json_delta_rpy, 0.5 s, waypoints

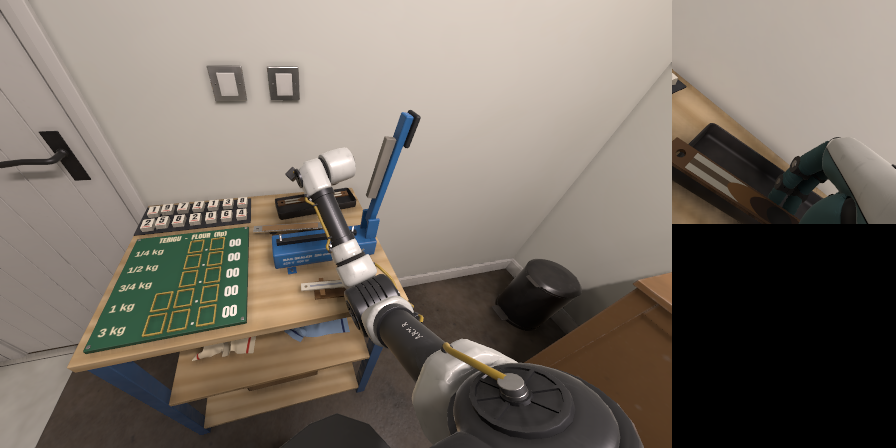R 660 -376 98, 16 -2 -99, 95 -26 15, 16, tips 15 31 124, 23 62 125, 6 62 125, -10 43 56, -22 42 51. Base. Head -35 37. Camera 112 -53 555, 59 -45 -67, -56 -82 5

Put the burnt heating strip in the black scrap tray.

{"arm": {"position": {"x": 46.8, "y": -20.1, "z": -20.1}, "rotation": {"roll": -1.0, "pitch": -4.2, "yaw": 1.7}, "grip": 0.01, "thumb": {"thumb_x": 0.5, "thumb_y": 11.0, "thumb_z": -3.0}, "index": {"index_x": -0.7, "index_y": -5.5, "index_z": -1.8}, "middle": {"middle_x": -0.2, "middle_y": -5.7, "middle_z": -2.2}, "ring": {"ring_x": -0.1, "ring_y": 0.2, "ring_z": -0.2}, "little": {"little_x": 0.4, "little_y": 0.0, "little_z": 0.1}}, "base": {"forward": 0.0, "left": -0.2, "turn_left": 0.0}}
